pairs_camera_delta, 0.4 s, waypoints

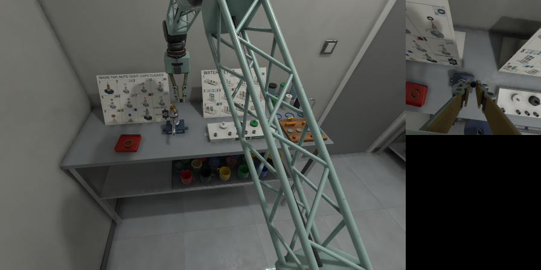R -124 -211 1004, 0 71 70, 99 -7 7, 17. Camera 737, 0 -72 -69

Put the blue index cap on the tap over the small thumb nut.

position x=-42 y=+14 z=-52 rotation rx=-0.8 ry=+0.1 rz=+0.0 grip=-17
